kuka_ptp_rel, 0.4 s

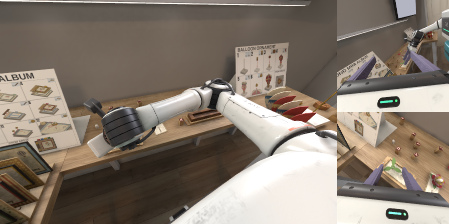R joints 79 20 -82 123 -136 92 78, 459 20 56, 60 21 -77, 33 -94 0, 69. L joints 12 44 45 111 -55 93 -46, 375 318 279, 42 -90 -7, -89 -40 -21, 128. Torso joints 199. Base. Head -29 42. Camera 143 -40 415, 65 -36 -67, -48 -88 0

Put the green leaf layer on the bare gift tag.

R: PTP_REL {A1 -0.83, A2 0.16, A3 -0.87, A4 -0.06, A5 -1.26, A6 -0.62, A7 0.19}
R: GRIP(66.1)
